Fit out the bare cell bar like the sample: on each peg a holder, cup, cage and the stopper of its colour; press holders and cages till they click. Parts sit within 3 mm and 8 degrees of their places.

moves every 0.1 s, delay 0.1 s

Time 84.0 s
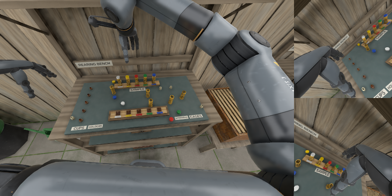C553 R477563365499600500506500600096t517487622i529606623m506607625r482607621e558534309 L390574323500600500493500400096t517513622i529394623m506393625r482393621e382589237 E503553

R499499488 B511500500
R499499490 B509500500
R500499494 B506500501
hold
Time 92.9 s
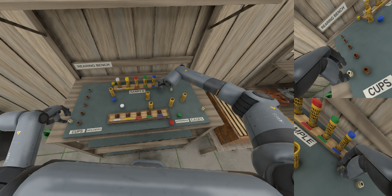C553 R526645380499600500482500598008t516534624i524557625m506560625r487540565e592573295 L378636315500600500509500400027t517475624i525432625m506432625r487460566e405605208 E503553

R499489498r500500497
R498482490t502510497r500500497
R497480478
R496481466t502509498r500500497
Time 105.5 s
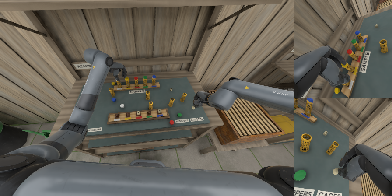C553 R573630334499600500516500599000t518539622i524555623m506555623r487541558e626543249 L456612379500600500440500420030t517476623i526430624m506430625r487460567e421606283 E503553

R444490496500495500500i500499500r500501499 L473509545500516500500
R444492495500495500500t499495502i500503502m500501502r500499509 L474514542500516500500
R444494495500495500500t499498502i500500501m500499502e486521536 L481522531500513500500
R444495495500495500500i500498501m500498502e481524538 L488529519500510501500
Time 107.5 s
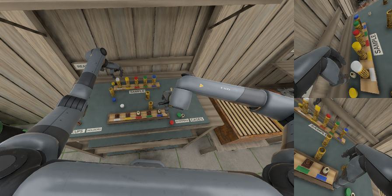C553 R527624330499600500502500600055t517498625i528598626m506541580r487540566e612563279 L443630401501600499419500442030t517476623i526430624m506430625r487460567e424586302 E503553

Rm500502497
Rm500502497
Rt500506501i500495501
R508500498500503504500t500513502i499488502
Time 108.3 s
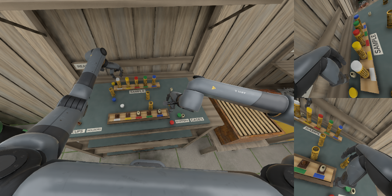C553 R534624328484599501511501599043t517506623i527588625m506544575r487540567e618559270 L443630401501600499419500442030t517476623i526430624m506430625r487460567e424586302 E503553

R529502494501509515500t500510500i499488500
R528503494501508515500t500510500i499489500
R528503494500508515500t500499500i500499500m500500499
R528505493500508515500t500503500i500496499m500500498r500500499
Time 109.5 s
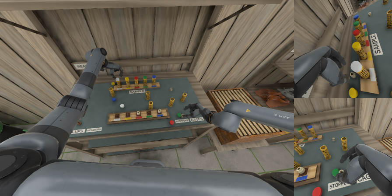C553 R559637322436576514538515592019t517521624i526570625m506544575r487540567e627543240 L443630401501600499419500442030t517476623i526430624m506430625r487460567e424586302 E503553

R500504500
hold
hold
R499504500
R498509501500499500500
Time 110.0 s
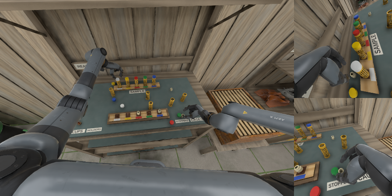C553 R560639322436576514538515591019t516522624i526571625m506544575r487540567e627546241 L443630401501600499419500442030t517476623i526430624m506430625r487460567e424586302 E503553

R498513501
R499514500
R500513499
R500510499
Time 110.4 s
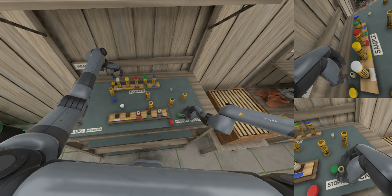C553 R559644323436576514537515592019t516522624i526571625m506544575r487540567e627551241 L443630401501600499419500442030t517476623i526430624m506430625r487460567e424586302 E503553

R500505500
hold
hold
R500500500t501503500i500497500
Rt500505500i499495500
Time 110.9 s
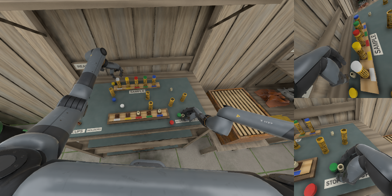C553 R559647323436576514537515592019t516522624i526571625m506544575r487540567e627553241 L443630401501600499419500442030t517476623i526430624m506430625r487460567e424586302 E503553

Rt500505500
Rt500505500i500495500
Rt500504500i499495500
Rt500504500i499495500
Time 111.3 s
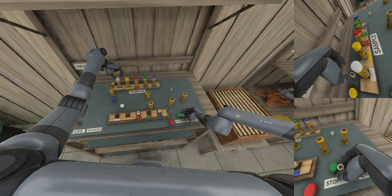C553 R559647323436576514537515592011t517527624i525565625m506544575r487540567e627553242 L443630401501600499419500442030t517476623i526430624m506430625r487460567e424586302 E503553

Rt500504500i500495500
Rt500504500i499494500
Rt501503499i500496499r500501500
R500498500t501506498i500493497m500500497r500500498
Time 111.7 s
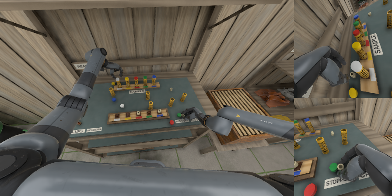C553 R559647323436576514537515592006t517530624i525561626m506544575r487540567e627553242 L443630401501600499419500442030t517476623i526430624m506430625r487460567e424586302 E503553

R500492500r500500497
R500484500499500499500t501509498i499492498m500500497r500500497
R500483500498500494500m500500497r500500497
R500487500498500488500m500500497r500500497
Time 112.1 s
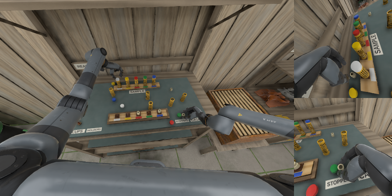C553 R559643323437576513537515592005t516531623i525560625m506544572r487540564e627550241 L443630401501600499419500442030t517476623i526430624m506430625r487460567e424586302 E503553

R501492500497500484500
R501494500497499483500m500500497r500500497
R501496500497499483500
R502497500496499482500
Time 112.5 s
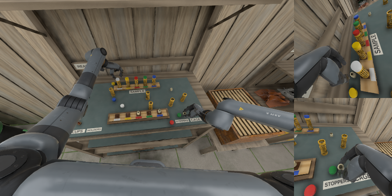C553 R560640323454588510539510591004t516531623i525560626m506544569r487540561e627548243 L443630401501600499419500442030t517476623i526430624m506430625r487460567e424586302 E503553

R502497500496499482500m500500498r500501499
R502497500497500482500
R502498500497500482500e495512519
R502499500496499482500i499492497r500501499
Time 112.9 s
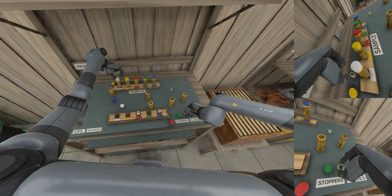C553 R562639322479598505540504591004t516531623i525560626m506544566r487541559e626552248 L443630401501600499419500442030t517476623i526430624m506430625r487460567e424586302 E503553

R502499500496499482500
R502499500497500482500
R502499500497500482500
R502500500496499482500
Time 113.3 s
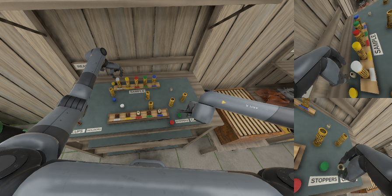C553 R564638322506600500540498592004t516531623i525560625m506544566r487542558e624558257 L443630401501600499419500442030t517476623i526430624m506430625r487460567e424586302 E503553

R503500500496499482500
R503501500497500482500
R502501500497500482500
R502502499497500482500e484511524
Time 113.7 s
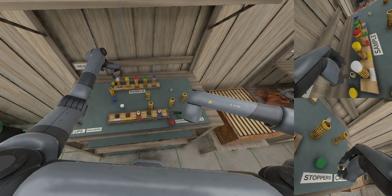C553 R566638322532595495538492592004t516531623i525560625m506544566r487542558e619565266 L443630401501600499419500442030t517476623i526430624m506430625r487460567e424586302 E503553

R502502500497499482500t503508498e482505527
R501502500496499482500e481502528
R501503500496500482500e479502528
R501505500497500483500e478501527
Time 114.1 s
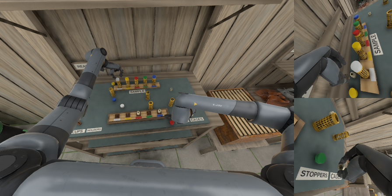C553 R568639322556582491534487593004t516531624i525560625m506544566r487542558e612568277 L443630401501600499419500442030t517476623i526430624m506430625r487460567e424586302 E503553

R500508500498499487500e478498525
R500509500498499491500e481493522
R500506500499500495500e488494514
hold
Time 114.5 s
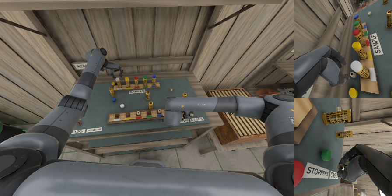C553 R569642322572569489530484594004t517531624i525560625m506544566r487542558e603567288 L443631401501600499419500442030t517476623i526430624m506430625r487460567e424586302 E503553

hold
hold
R500505499
R500510500e496501504
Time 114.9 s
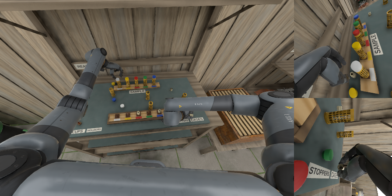C553 R569642322573568489530484594004t517531624i525560625m506544566r487542558e602566289 L443631401501600499419500442030t517476623i526430624m506430625r487460567e424586302 E503553

R500511500e494499506
R500508500e495498505
R500505500e496498504
R500503500e496497504
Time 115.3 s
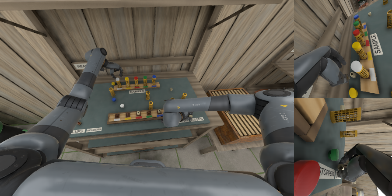C553 R569646322573568488530484594004t517531624i525560625m506544566r487542558e600566291 L443630401501600499419500442030t517476623i526430624m506430625r487460567e424586302 E503553

hold
hold
hold
R500502500500499500500t501504499i500496499
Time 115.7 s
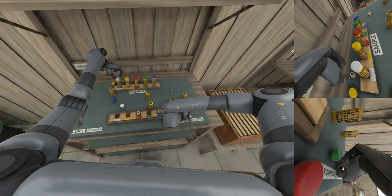C553 R569647322573568489530484594004t517531624i525560625m506544566r487542558e599566292 L443631401501600499419500442030t517476623i526430624m506430625r487460567e424586302 E503553

Rt500501500i500501500e498497503
Rt500499500
R500501500t500499500i500502500
R498496501t500498500i500503500e498494503
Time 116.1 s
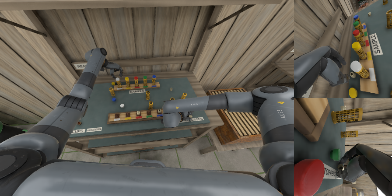C553 R569647322573568489529483594007t516529624i525560625m506544566r487542558e598564293 L443630401501600499419500442030t517476623i526430624m506430625r487460567e424586302 E503553

R496490501t500498500i500504500e496488506
R493485502t501492500i501509500m500500503r500499503e494485508
R492483501500500502500t501491500i501511500m500500506r500499505e494481508
R496487500500499508500i501508500m500500506r500499506e506477500
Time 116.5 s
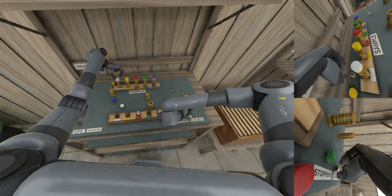C553 R567643322572568489529484594015t517524624i525567625m506544567r487541559e596561295 L443631401501600499419500442030t517476623i526430624m506430625r487460567e424586302 E503553

R502493499500496515500m500500505r500499505e519477487
R506495499500495518500t500499500m500500504r500500504
R507495499501495519500
R506494499501495519500
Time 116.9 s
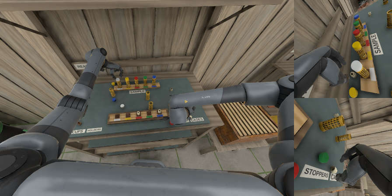C553 R567640322557582493527490596023t517519624i526573625m506544574r487540566e603551291 L443631401501600499419500442030t517476623i526430624m506430625r487460567e424586302 E503553

R504493499501495518500
R504494499501495518500
R505494500501495519500
R507495499501494519500
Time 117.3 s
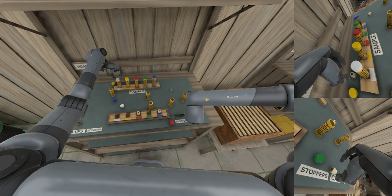C553 R568638322533595498522495597023t517519624i526573625m506544575r487541566e615542276 L443631401501600499419500442030t517476623i526430624m506430625r487460567e424586302 E503553

R507496499501494519500
R506497499500495519500
R505498500500496518500
R503499500501497511500
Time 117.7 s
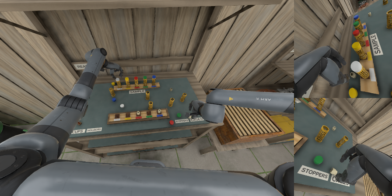C553 R569636322505600500515499599023t517519624i526573625m506544575r487541566e622536259 L443631401501600499419500442030t517476623i526430624m506430625r487460567e424586302 E503553

hold
hold
hold
R501501499500502507500t500503500i500497500
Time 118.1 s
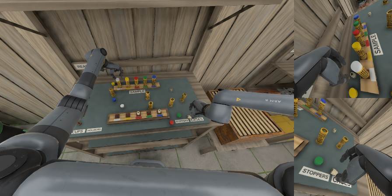C553 R570636322499600501513499599023t517519624i526573625m506544575r487541566e624534253 L443631401501600499419500442030t517476623i526430624m506430625r487460567e424586302 E503553

R503502499500504513500t500507499i499494499m500500498r500500498
R504503499500505515500t500503500i500498500m500500501r500499500
R504504499500505516500m500500501r500500501
R503505499500504516500m500500501
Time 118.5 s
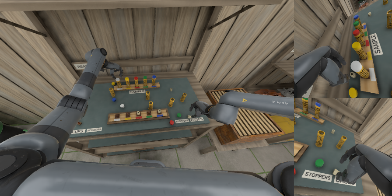C553 R570637322481598501519502598017t517523624i526569625m506544575r487540566e624533249 L443631401501600499419500442030t517476623i526430624m506430625r487460567e424586302 E503553

R503505499500504516500
R502505499500505516500
R502505499500505516500
R503505499501504515500
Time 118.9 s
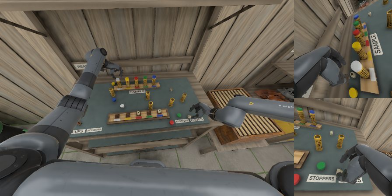C553 R570639321458591503524508597018t517523624i526570625m506544575r487541567e625534246 L443631401501600499419500442030t517476623i526430624m506430625r487460567e424586302 E503553

R503505499501505515500
R503504499500505516500
R502503499500504515500
R501501500500502509500
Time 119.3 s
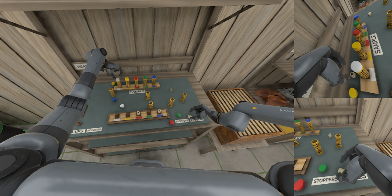C553 R571640321439579507529513595018t517523624i526570625m506544575r487541567e625535246 L443631401501600499419500442030t517476623i526430624m506430625r487460567e424586302 E503553

R500501499500501503500
hold
hold
R499504500500501500500
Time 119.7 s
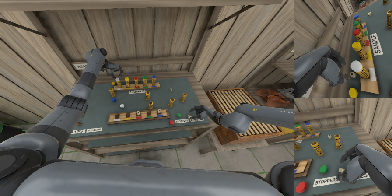C553 R571640321435575509529515594018t517523624i526570625m506544575r487541567e625535246 L443631401501600499419500442030t517476623i526430624m506430625r487460567e424586302 E503553

R500510500499502500500
R500514499
R501514500
R500513500
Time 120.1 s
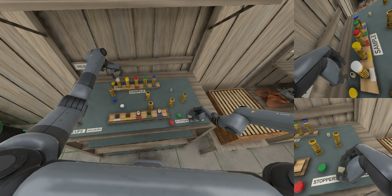C553 R570645321435576509531516594018t517523624i526570625m506544575r487541567e626539246 L443631401501600499419500442030t517476623i526430624m506430625r487460567e424586302 E503553

R500509500
R500505500
hold
hold
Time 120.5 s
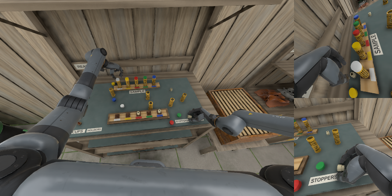C553 R570648321435575509531515594018t517523624i526570625m506544575r487541567e626543246 L443631401501600499419500442030t517476623i526430624m506430625r487460567e424587302 E503553

Rt500504500i500498500
R500501499499499500500t500506500i500495500
Rt500506500
Rt500505500i500495500
R500501499500501499500t500505500i500495500
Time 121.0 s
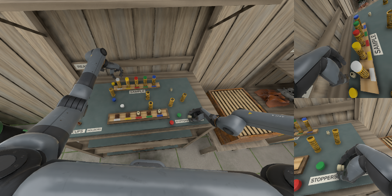C553 R570648321435575509530515594011t517528624i525566625m506544575r487541567e626542247 L443631401501600499419500442030t517476623i526430624m506430625r487460567e424586302 E503553

Rt500505500i500495500
Rt499506500i499495500
Rt499502499i500498499
Rt499506498i499495498m500500498r500500498
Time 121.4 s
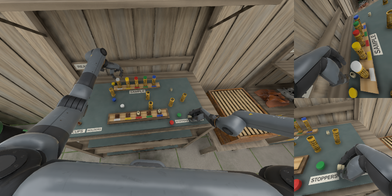C553 R570648321435576509531515594005t518531624i525562625m506544575r487541567e626543246 L443631401501600499419500442030t517476623i526430624m506430625r487460567e424587302 E503553

R501500500t500507497i500494497m500500497r500500497
R501493500t500508497i500494498m500500497
R500486501t500508498m500500497r500500497
R498486501500500497500t501505499i500496499m500500497r500500497
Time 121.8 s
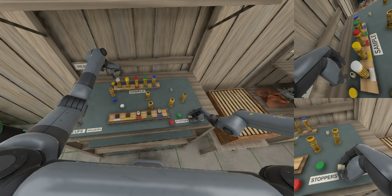C553 R571647321436576509531515594004t517532623i525561624m506544572r487541564e626542245 L443631401501600499419500442030t517476623i526430624m506430625r487460567e424586302 E503553

R499491500499500494500t501504499m500500497r500500497
R498494499498500492500r500501498e501504489
R499494499498500490500e501504489
R499495500498500486500
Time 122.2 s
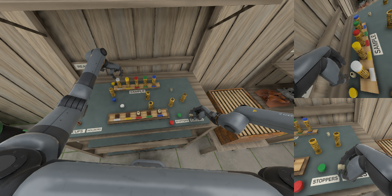C553 R570642321441581508532514594004t516532623i525562625m506544569r487541561e626540242 L443631401501600499419500442030t517476623i526430624m506430625r487460567e424586302 E503553

R497495502498500483500
R496496502498500482500
R496497501498500482500
R497497501498500482500
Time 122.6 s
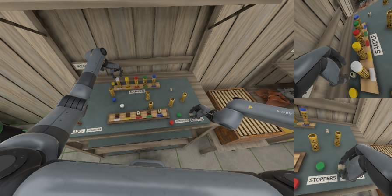C553 R570641321461592505535510593004t517532623i525562625m506544569r487542561e627542242 L443630401501600499419500442030t517476623i526430624m506430625r487460567e424586302 E503553

R497497501497500482500t502504499
R497498500497500482500
R496499500497500482500
R496500500497500482500
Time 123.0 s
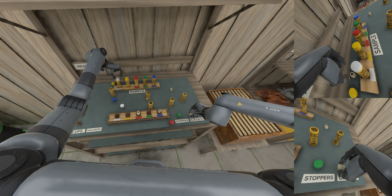C553 R570640321487599501536503593004t517532623i525562625m506544569r487542561e626547247 L443630401501600499419500442030t517476623i526430624m506430625r487460567e424586302 E503553

R496500500497500481500
R497499501497500481500
R497500500497500482500
R497501500497500482500
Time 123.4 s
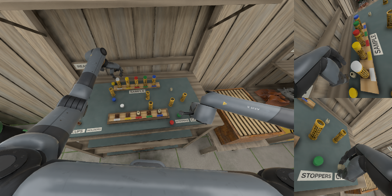C553 R569640321514599497536497593004t518532623i525562625m506544569r487542561e624557256 L443630401501600499419500442030t517476623i526430624m506430625r487460567e424586302 E503553

R496500500497500482500
R496500500497500482500
R496501500498500482500e482513529
R497502500498500481500e480508532
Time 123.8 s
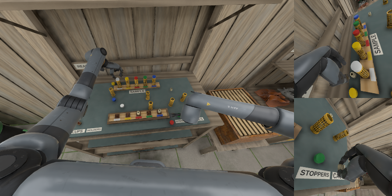C553 R569640321540592493534492594004t518532623i525562625m506544569r487542561e619566266 L443630401501600499419500442030t517476623i526430624m506430625r487460567e424586302 E503553

R497501500497500481500e478506532
R496501500497500482500e476504531
R496503500498500484500e474500531
R496507500498500488500e475490532
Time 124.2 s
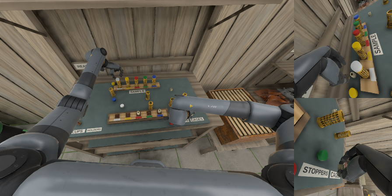C553 R568640321563577491531486594004t518532623i525562625m506544569r487542561e609569280 L443630401501600499419500442030t517476623i526430624m506430625r487460567e424586302 E503553

R499507500499500493500e478485527
R501503501e488489514
R501501500500501499500
hold
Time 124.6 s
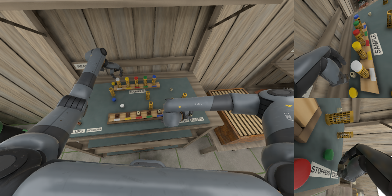C553 R568642322572568490529483594004t518532623i525562625m506544569r487542561e601565290 L443631401501600499419500442030t517476623i526430624m506430625r487460567e424586302 E503553

hold
hold
R499505500
R500510500e496502503
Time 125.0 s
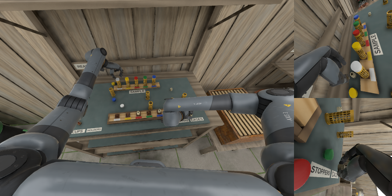C553 R568642322573568489530483594004t518532623i525562625m506544569r487542561e601565291 L443630401501600499419500442030t517476623i526430624m506430625r487460567e424586302 E503553

R500511500e494500505
R500509500e494498506
R500506500e495497505
R500503500e496497504
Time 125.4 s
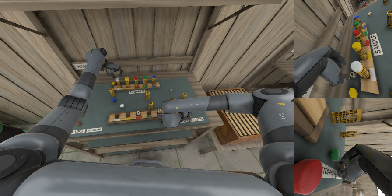C553 R568647321572568489530483594004t518532623i525562625m506544569r487542561e598565292 L443630401501600499419500442030t517476623i526430624m506430625r487460567e424586302 E503553

hold
hold
Rt502505499i499495499
Ri499494498m500500499
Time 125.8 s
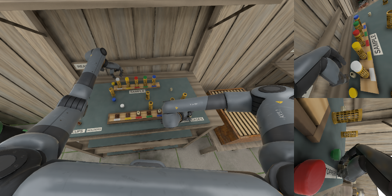C553 R568647322573568489530483594004t517532623i525562625m506544569r487542561e597564294 L443630401501600499419500442030t517476623i526430624m506430625r487460567e424586302 E503553

Rt502504499i500495499
R500502500499499501500t501501500i500498500
R500502500499498501500t500499500i500501500m500500501e497495503
Rt500499500i500502500m500500501e497496503
